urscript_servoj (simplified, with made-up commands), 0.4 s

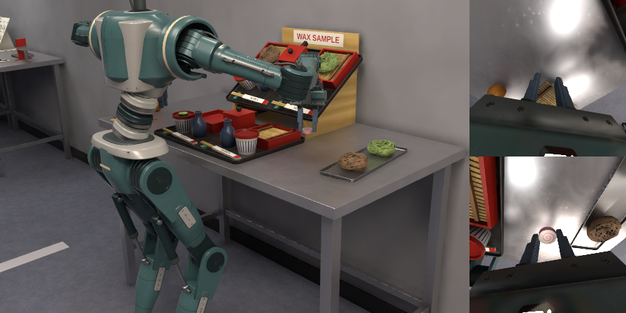R joints 53 64 -58 106 -105 103 6, 392 -357 100, -16 -11 -98, 53 -85 1, 33. L joints 73 85 -94 116 79 -73 -24, 343 395 66, 0 0 -100, -84 -54 1, 28. Torso joints 428. Base. Camera -889 -1487 606, 61 72 -33, 75 -66 -3
right: servoj([0.9213, 1.1189, -1.0178, 1.8529, -1.8300, 1.8013, 0.0992])
right: rq_move(178)
left: servoj([1.2805, 1.4812, -1.6385, 2.0330, 1.3870, -1.2678, -0.4200])
left: rq_move(189)
set_torso([0.428])
set_base([0.000, 0.000, 0.0000])

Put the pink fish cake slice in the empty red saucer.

right: servoj([0.9786, 1.0370, -1.1082, 2.1528, -1.7207, 1.8377, 0.6787])
right: rq_move(179)
left: servoj([1.2192, 1.6727, -1.6661, 1.9402, 1.4345, -1.1450, -1.1989])
set_base([0.000, 0.000, -0.0003])
